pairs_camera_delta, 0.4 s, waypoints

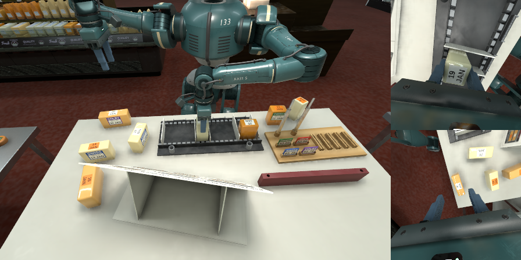R -317 -246 630, 3 68 73, 5 73 -68, 57. L 29 -21 702, 1 69 72, -5 -72 69, 45. Base. Camera 595, -2 -69 -73

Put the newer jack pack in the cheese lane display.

R: position x=+0 y=+0 z=+0 | L: position x=+0 y=+7 z=+8 grip=-4 | base forward=+0 left=+0 turn_left=+0.0
